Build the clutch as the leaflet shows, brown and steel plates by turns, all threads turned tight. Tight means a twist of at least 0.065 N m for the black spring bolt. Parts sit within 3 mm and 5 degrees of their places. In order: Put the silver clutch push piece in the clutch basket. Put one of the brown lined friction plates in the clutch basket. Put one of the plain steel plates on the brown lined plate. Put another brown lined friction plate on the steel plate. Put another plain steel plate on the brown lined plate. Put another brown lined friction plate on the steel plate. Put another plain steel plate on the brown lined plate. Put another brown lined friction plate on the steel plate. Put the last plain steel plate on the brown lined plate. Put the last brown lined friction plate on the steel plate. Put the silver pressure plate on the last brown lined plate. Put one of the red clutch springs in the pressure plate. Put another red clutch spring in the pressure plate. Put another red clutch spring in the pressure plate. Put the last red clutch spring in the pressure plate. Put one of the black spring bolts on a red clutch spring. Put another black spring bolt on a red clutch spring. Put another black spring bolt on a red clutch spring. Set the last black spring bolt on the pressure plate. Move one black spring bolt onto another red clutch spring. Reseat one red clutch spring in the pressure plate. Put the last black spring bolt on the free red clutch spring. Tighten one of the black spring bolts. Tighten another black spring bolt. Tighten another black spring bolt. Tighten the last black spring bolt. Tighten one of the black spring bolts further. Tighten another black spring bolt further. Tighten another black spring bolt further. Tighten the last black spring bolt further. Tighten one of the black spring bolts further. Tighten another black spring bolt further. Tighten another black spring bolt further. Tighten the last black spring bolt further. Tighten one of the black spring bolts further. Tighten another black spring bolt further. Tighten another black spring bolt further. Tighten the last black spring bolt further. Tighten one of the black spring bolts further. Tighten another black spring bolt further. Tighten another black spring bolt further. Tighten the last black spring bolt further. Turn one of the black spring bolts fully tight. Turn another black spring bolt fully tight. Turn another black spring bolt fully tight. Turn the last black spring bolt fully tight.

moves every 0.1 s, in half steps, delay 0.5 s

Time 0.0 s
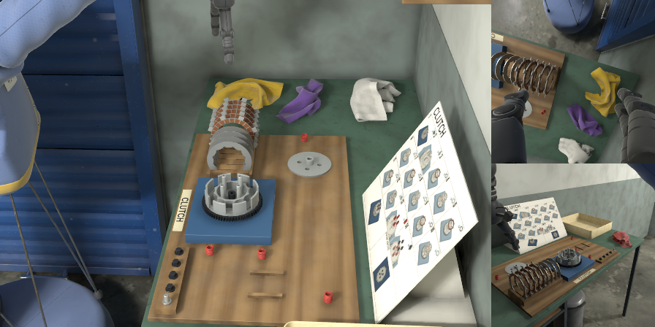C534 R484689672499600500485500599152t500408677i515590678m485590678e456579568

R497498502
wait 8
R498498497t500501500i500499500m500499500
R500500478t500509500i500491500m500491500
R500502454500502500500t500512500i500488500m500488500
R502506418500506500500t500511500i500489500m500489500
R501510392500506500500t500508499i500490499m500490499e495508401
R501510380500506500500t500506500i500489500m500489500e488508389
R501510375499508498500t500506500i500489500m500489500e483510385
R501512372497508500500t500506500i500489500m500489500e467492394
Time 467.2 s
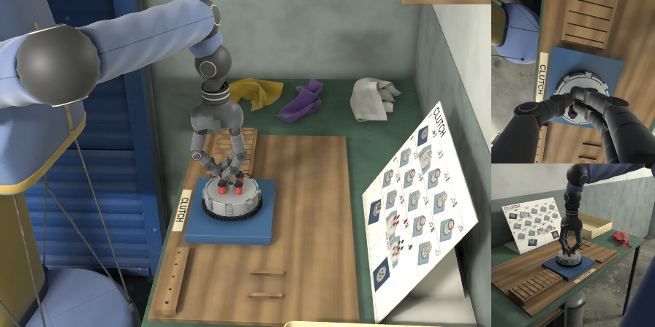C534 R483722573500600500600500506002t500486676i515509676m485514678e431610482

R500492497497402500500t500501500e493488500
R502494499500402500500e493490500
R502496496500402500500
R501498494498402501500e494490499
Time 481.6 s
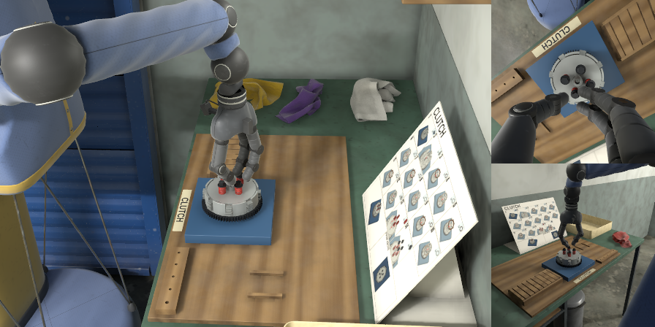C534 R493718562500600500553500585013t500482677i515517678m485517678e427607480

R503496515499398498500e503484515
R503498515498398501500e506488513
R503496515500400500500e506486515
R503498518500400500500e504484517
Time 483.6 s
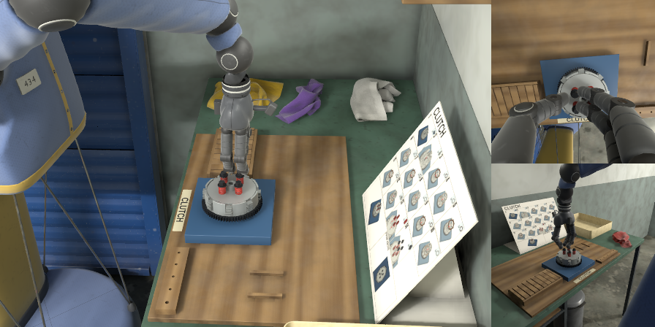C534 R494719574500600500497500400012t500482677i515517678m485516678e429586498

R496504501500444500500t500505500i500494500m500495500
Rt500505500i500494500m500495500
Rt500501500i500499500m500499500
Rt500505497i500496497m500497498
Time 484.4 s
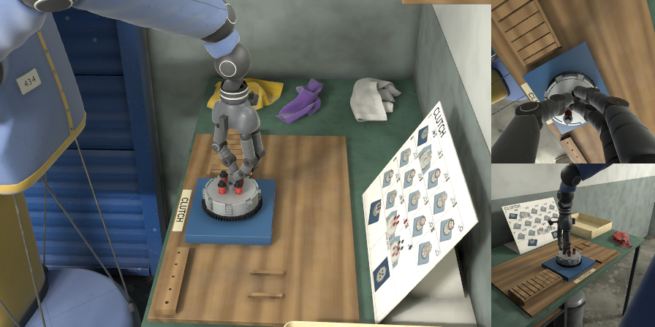C534 R493722573500600500581500442000t500488677i515510679m485510679e428581502

R502496503502604499500t500511495i500492497m500492497
R502496503500604500500
R501496502500602500500e510526486
R501496502500600500500
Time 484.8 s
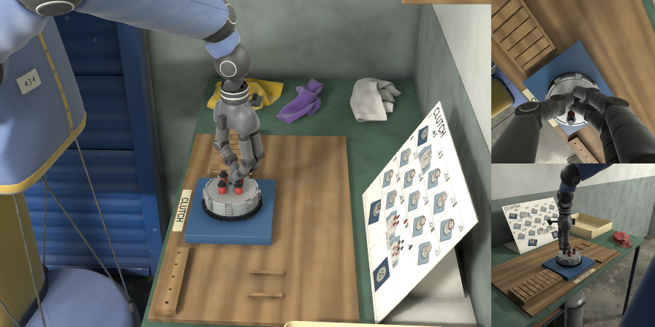C534 R493722573500600500561500421000t500490676i515508677m485510678e429584500

R500496500500602500500
R502496499500604500500e506526484
R500496500500604500500
R499496498500600500500
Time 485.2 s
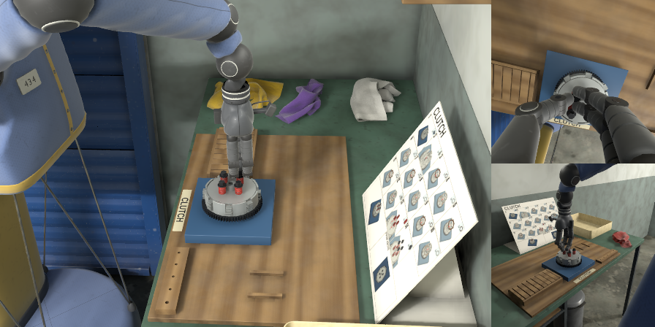C534 R494722574500600500492500400000t500490676i515508678m485509678e431589497

R499496498500600500500e506524484
R499496498500602500500
R497496500500604500500
R496496498500602500500e502524486
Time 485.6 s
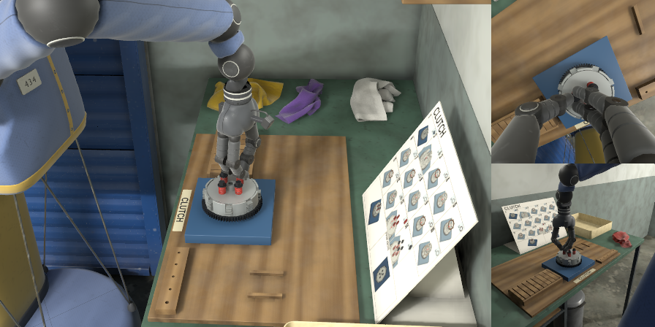C534 R495722573500600500427500432000t500490676i515508678m485509678e432594494

R496496498500602500500
R494496499500602500500e501518487
R494496499500602500500
R494496502500602500500
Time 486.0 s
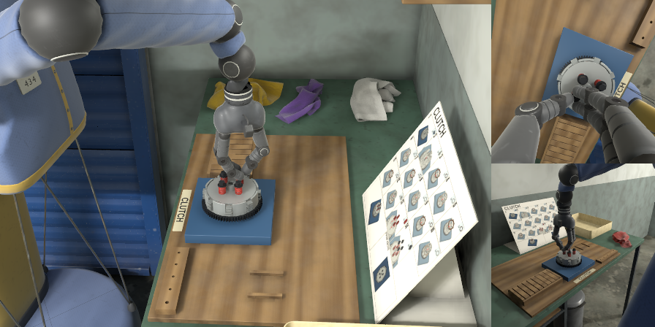C534 R495722572500600500400500498000t500490676i515508678m485509678e433599491

R494496502500602500500e502524486
R494496502500602500500
R494496502500600500500e502520489
R495496503500598500500
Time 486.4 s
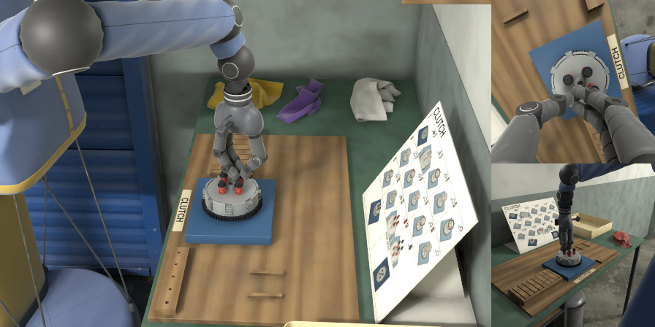C534 R495722571500600500424500565000t500490676i515508678m485509678e433602488

R493496505500598500500e503518491
R493496505500598500500e503518491
R495496506500598500500e503518491
R496496505501598502500e504520492
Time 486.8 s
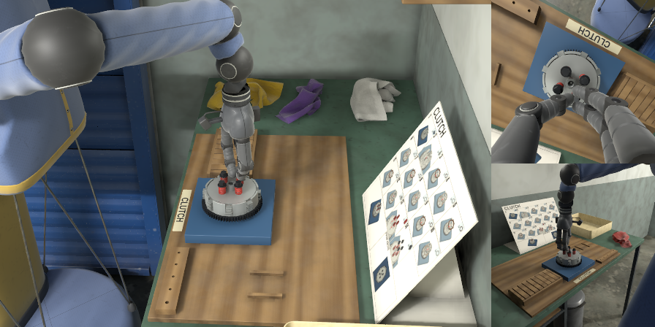C534 R494722571500600500487500599000t500490676i515508678m485509678e433607486

R496496505503598500500
R497496507500598500500e504520492
R497496507500598500500t500506497i500497498m500496498
R499496508500596500500t500498499i500503499m500502499e499488506
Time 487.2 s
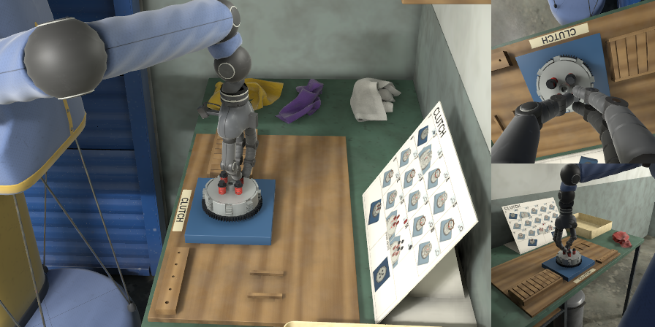C534 R493722571500600500555500584000t500490676i515508678m485509678e434610485

R499494506500560500500t500493500i500508500m500507500e491468509
R500486503500486500500t500492501i500509501m500508501
R499482498500428500500t500493501i500508501m500507501e487476502
R499482496500404500500t500497501i500503501m500503501e487476502
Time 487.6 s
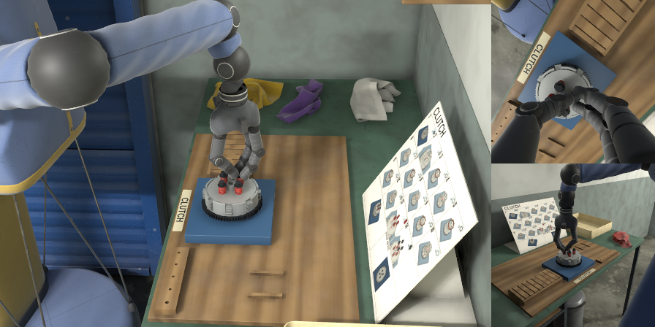C534 R493722572500600500596500529000t500490676i515508678m485509678e435614484

R500484497500402500500i500501500m500501500e490478502
R500486500500400500500m500499500e492482503
R498490501499398498500i500499500e492482506
R498492501499400498500e495486506
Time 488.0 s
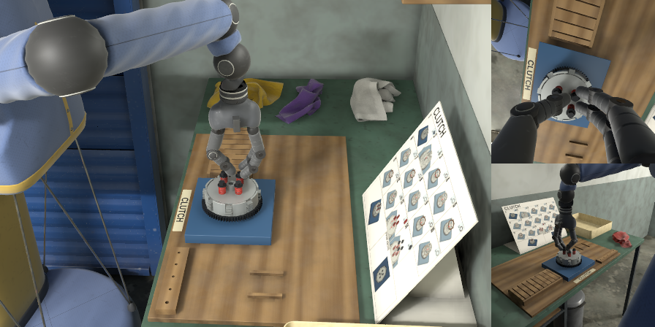C534 R493721572500600500596500527011t500483676i515516678m485516678e433607486

R498496501498398501500e496486505
R497496502498398501500
R495498503499398498500e495484506
R492496503499396498500
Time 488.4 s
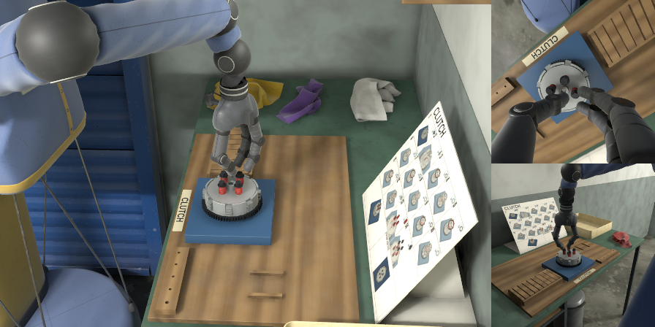C534 R493718571500600501555499583013t500482677i515517678m485517678e431602487

R491496504500396500500e492482506
R489498505498398501500e493484507
R489498505500400500500e493484507
R487496506500400500500e497498500
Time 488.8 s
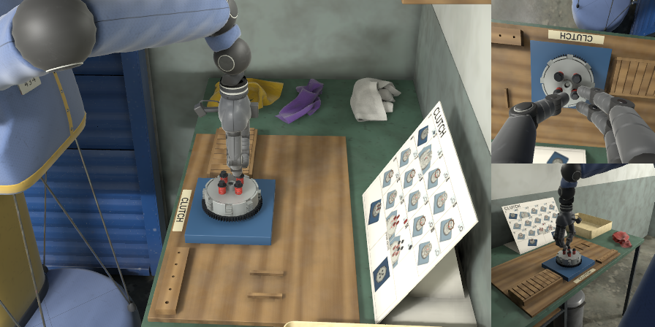C534 R493718571500600500486500599012t500482677i515516678m485516678e430598488

R489496505499404498500e498504494
R489498505499404498500e498498501
R487498506500402500500e495486506
R487496509498400501500e494482509
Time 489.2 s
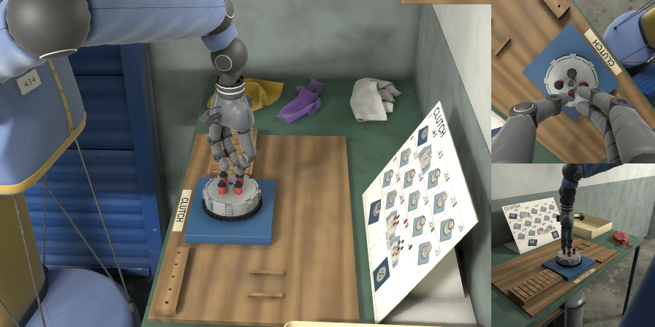C534 R491718572500600500422499563012t500482677i515516678m485516678e429594490

R487496509497398500500e494484509
R487498506500398500500e493484507
R489498505500396500500e492482506
R489496505500398500500e493484507
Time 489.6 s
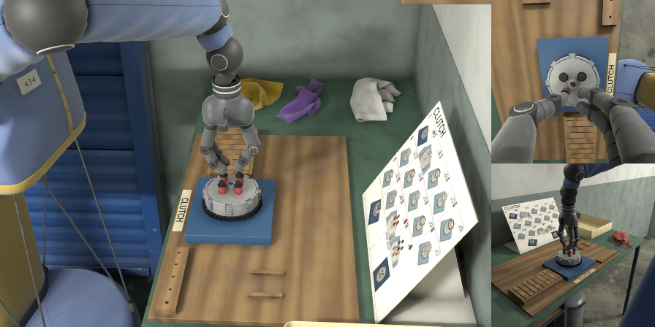C534 R489718573500600500400500499012t500482677i515516678m485516678e428592491

R489498505500398500500e493486507
R491500504500398500500e493486507
R493502505499398498500e496488508
R494506502499398498500e499490508
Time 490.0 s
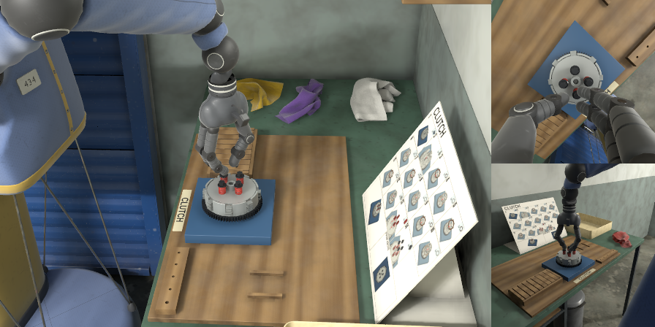C534 R486718574500600500427500432012t500482677i515516678m485516678e426588493

R496510501500398500500
R496510501498400501500t500506500i500494500m500494500
R496512501498398501500e499490513
R497510502500400500500t500506500i500494500m500494500e498488514
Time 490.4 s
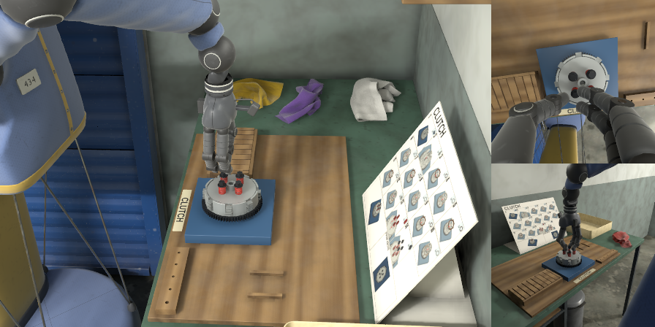C534 R485718574500600500491500400012t500482677i515516678m485516678e425584496

R496504501500430500500t500506500i500494500m500494500
R497500502t500502499i500498499m500498499
R498500501499494498500t500506497i500496498m500495498
Rt500507496i500495497m500494497
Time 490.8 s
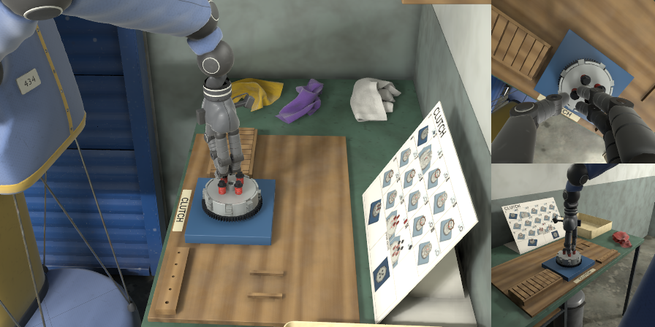C534 R484721574500600500560500420005t500486677i515513679m485513679e425582498

R500498503500500500500
Rt500508496i500495497m500494497
R500498503500504500500t500507497i500496498m500495497
R500496503500534500500
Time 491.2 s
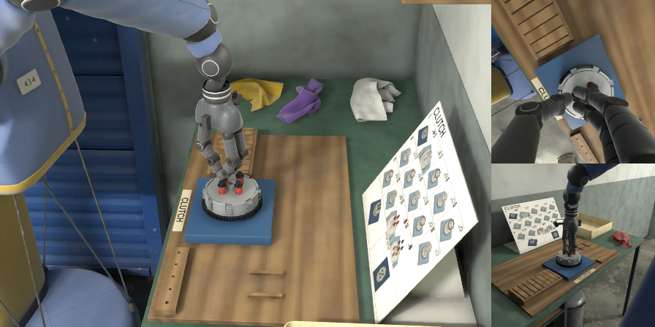C534 R484722574500600500581500442000t500488677i515509678m485510678e424580499

R502494503500572500500m500494498
R502494503500594500500t500508496i500495497m500493497e506520484
R504494502502602499500t500510496i500494497m500492497
R503494500502602499500e505522482
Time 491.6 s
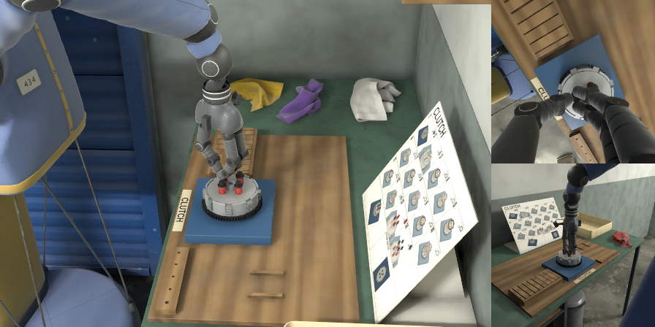C534 R484722574500600500581500441000t500489676i515508677m485510678e425580499

R503494500500602500500
R503494500500602500500t500510495e506520488
R503494500500602500500
R502494499500602500500e504522485
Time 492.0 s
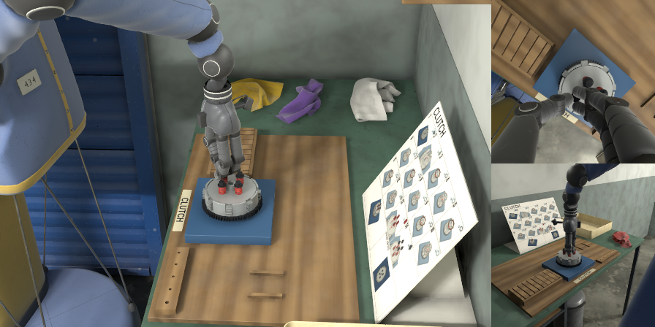C534 R484722574500600500534500406000t500489676i515508677m485510678e426584497

R502494499500604500500
R499494498499602498500e504520485
R499494498500604500500
R499494498500602500500e502518486
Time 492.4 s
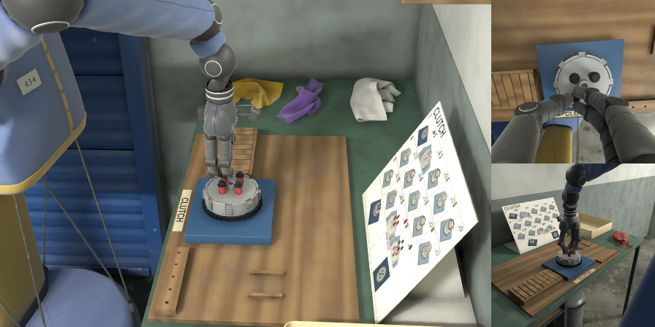C534 R485722574500600500454500411000t500489676i515508677m485510678e427588494

R499494498500602500500
R497494500500602500500e502518486
R497494500500602500500
R496496501500602500500e502520486
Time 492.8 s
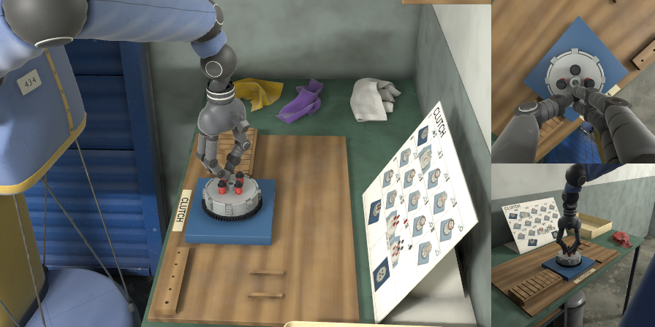C534 R486722573500600500410500457000t500489676i515508677m485510678e428592491

R496496501500604500500
R496494501500602500500e501518487
R496494501500602500500
R494496502500602500500e502518489
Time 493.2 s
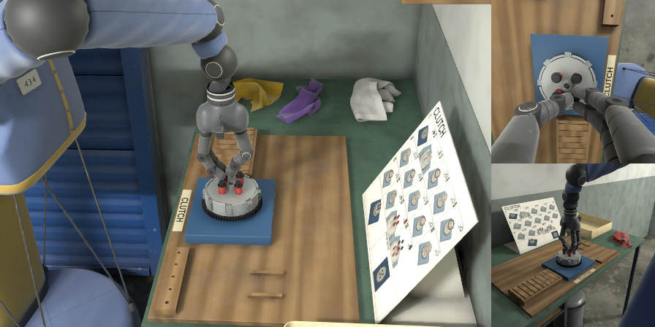C534 R486722572500600500404500528000t500489676i515508677m485510678e429596488

R495496503500600500500
R495496503500600500500e502518489
R495496503500600500500
R496496505500598500500e503514493
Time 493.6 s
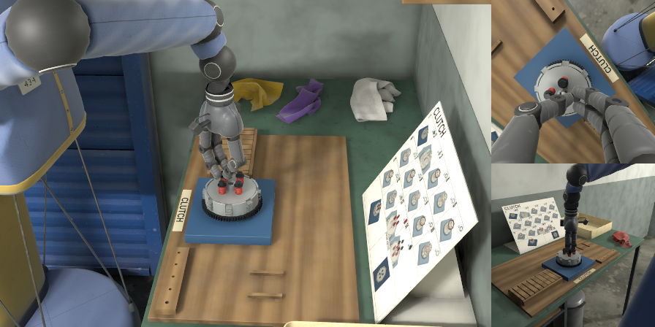C534 R485722572500600500448500585000t500489675i515508677m485510678e429600486

R496496505500598500500
R496496505500598500500
R499496506502598499500e501516492
R499496506502600499500t500510496i500493497m500491496
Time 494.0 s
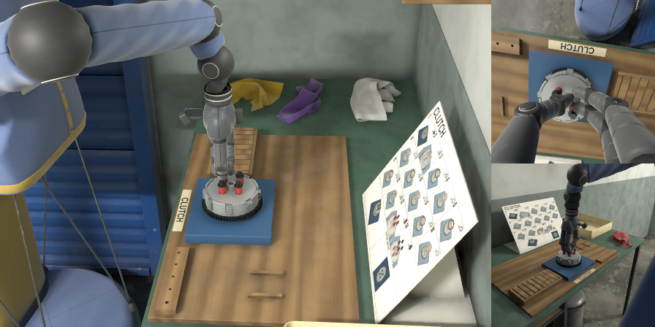C534 R484722572500600500517500599000t500489675i515508677m485510678e430603484

R499494506500598500500t500508497i500496498m500494497
R499494506500598500500t500501499i500502499m500500498e505518494
R501494504500576500500t500494501i500507501m500505500
R501486502500506500500t500493501i500509501m500506500e495496496
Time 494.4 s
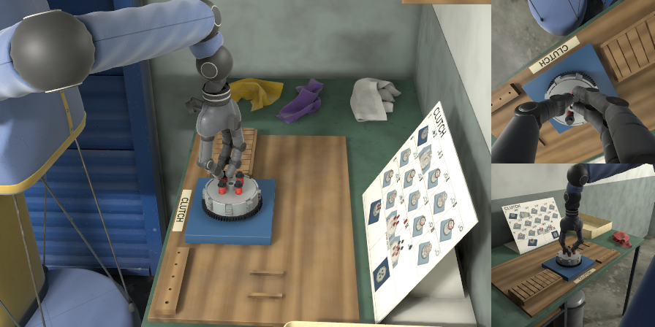C534 R484722572500600500577500564000t500489676i515508677m485510678e430606483

R500480500500438500500t500493501i500509502m500506501e489484498
R499480498500406500500t500496500e487480499
R499484498500402500500t500499500i500502500m500501500e488482501
R502486499500400500500e490484502
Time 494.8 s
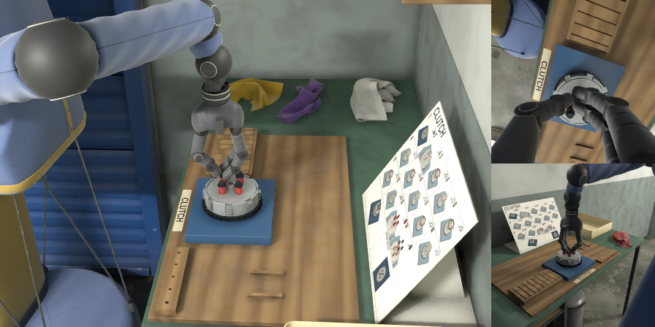C534 R484722573500600500600500503003t500486676i515511677m485513678e432609483

R502490499499402498500i500499500e491486501
R500492497497402500500e494488502
R500496497498402501500e494488502
R502498496498402501500
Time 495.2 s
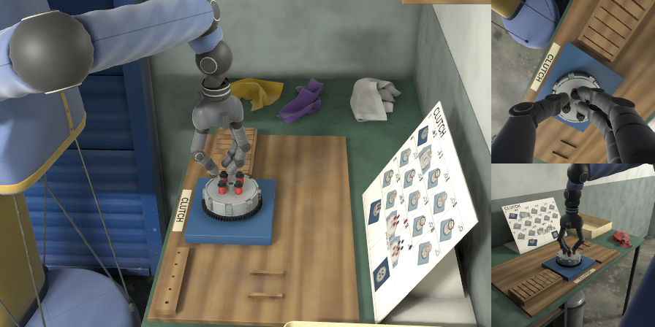C534 R484719572500600500583500556013t500481677i515517679m485517678e429604483

R503496493500402500500
R501496494499402498500e491490497
R501498494499402498500
R501498494499402498500e491486501
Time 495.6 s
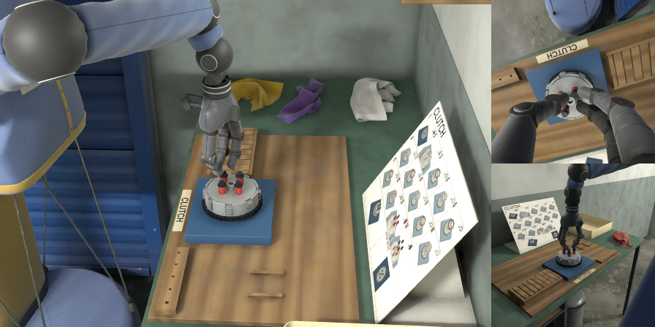C534 R484718572500600500527500596012t500482677i515517678m485517678e428601484

R500498493498402501500
R500496493498402501500
R500498493500402500500e490488500
R500498493500402500500
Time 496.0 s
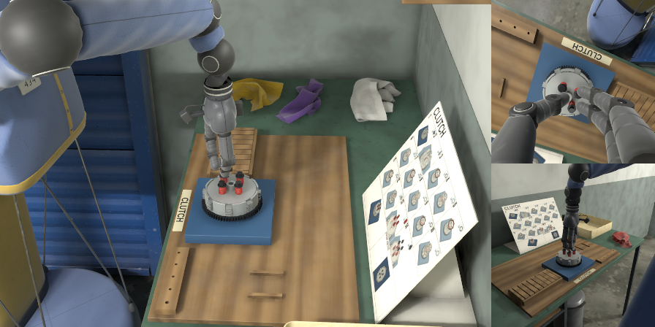C534 R485718570500600500458500591012t500482677i515516678m485517678e426598484

R498496494499402498500
R497496495499404498500e491488501
R497498495500402500500
R498498497500400500500e491486504
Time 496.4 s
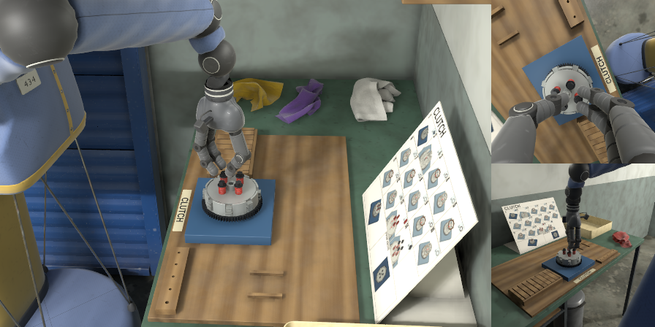C534 R485718568499600500409499542012t500482677i515516678m485517678e425595485

R497498495499402498500
R496496498499402498500
R494496499498400501500e495486506
R497498500498398501500
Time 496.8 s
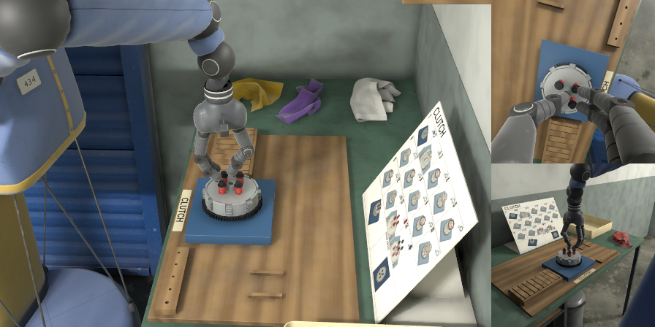C534 R485718566500600500404500474012t500482677i515516678m485517678e423592486

R496500501499400498500e493484507
R494504502500398500500
R494506502500398500500e497490507
R497510502500396500500
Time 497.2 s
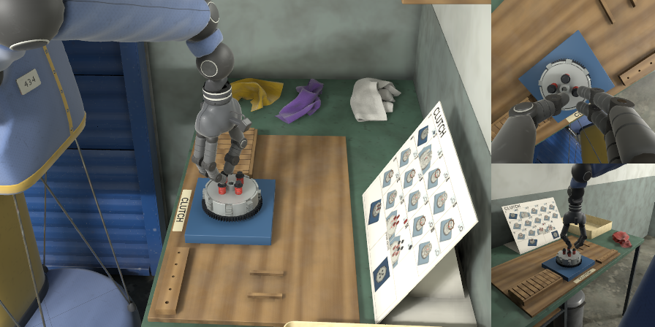C534 R484718565499600500452500412012t500482677i515516678m485517678e421589487

R496512501499398498500t500505500i500494500m500495500e500490510
R496512501499398498500e500490510
R496508501500406500500t500505500i500494500m500495500e500492507
R496504501500444500500t500505500i500494499m500495500
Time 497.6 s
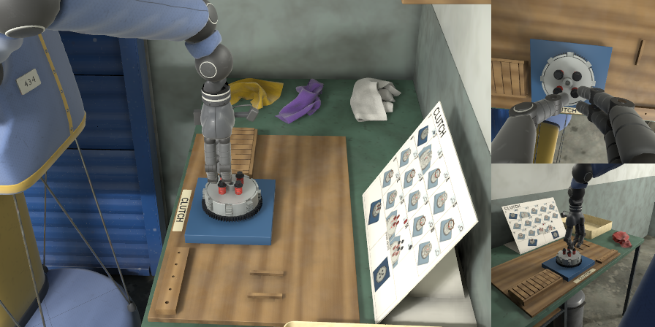C534 R484719565500600500514500401012t500482677i515516678m485517678e420585489

R498500501500480500500t500505500m500495500
Rt500501499i500498499m500499499
Rt500504497i500497498m500498498
R498498501500510500500t500507496i500495497m500496497
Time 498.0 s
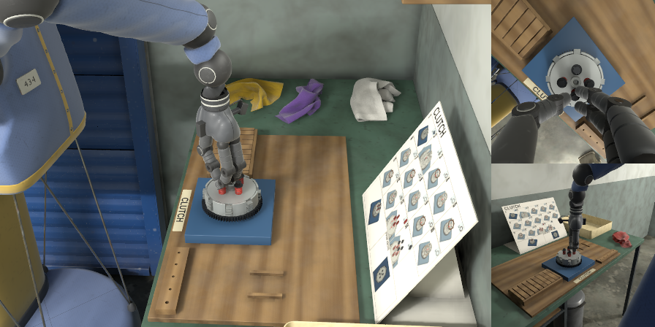C534 R483722565500600500576500435003t500486677i515511679m485512678e420583492

R500496503500546500500i500494498m500495498
R500496503500580500500t500507497
R501496504500598500500t500508497i500494498m500494498e506518491
R502496503500602500500t500509496i500493497m500493497
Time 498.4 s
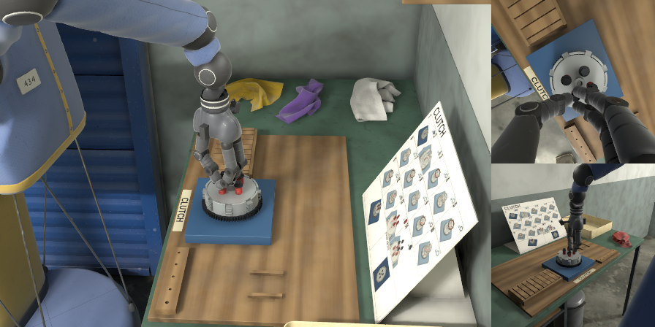C534 R483722565500600500582500442000t500488676i515509678m485510678e420582492

R501496502500602500500t500510496m500493497
R501496502500602500500i500492497m500492497e507522485
R501496502500602500500
R501496502500602500500e505518489
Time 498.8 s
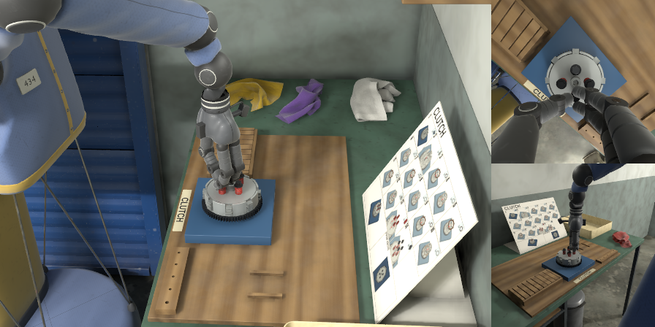C534 R484722565500600501546501411000t500489676i515508678m485510678e421585490

R502496499500602500500
R500496500500604500500
R499496498500602500500e504522485
R499498498500602500500
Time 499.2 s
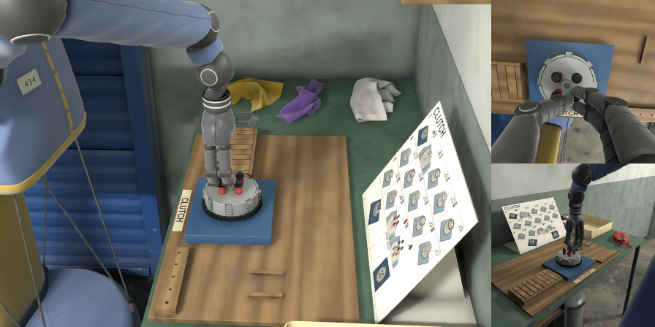C534 R484722565500600500474500403000t500490676i515507678m485510678e422589488

R499498498500602500500e502522486
R499500498501604502500
R498500497501604502500e501522484
R496502498500602500500
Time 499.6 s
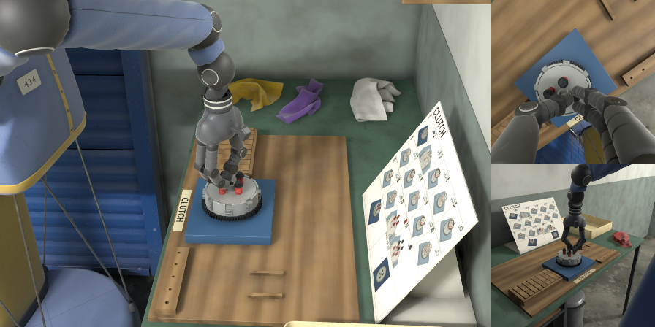C534 R485722564500600500416500445000t500489676i515507678m485510678e423593485

R494502499500602500500e501522484
R494502499500604500500
R494502499500602500500e502524486
R496502501500602500500e501520487
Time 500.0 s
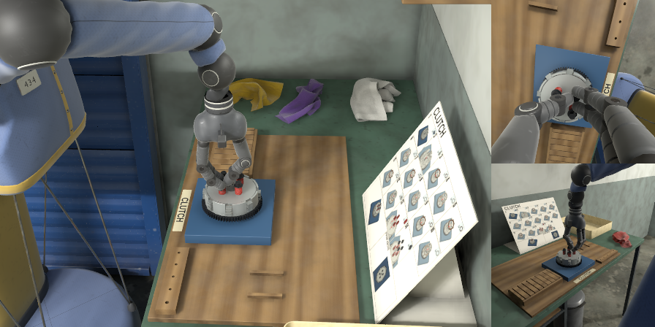C534 R485722564499600500401499515000t500490676i515506678m485510678e423597483

R494502502500602500500
R494502502500602500500e502520489
R494502502500602500500
R495502503500600500500e503518491
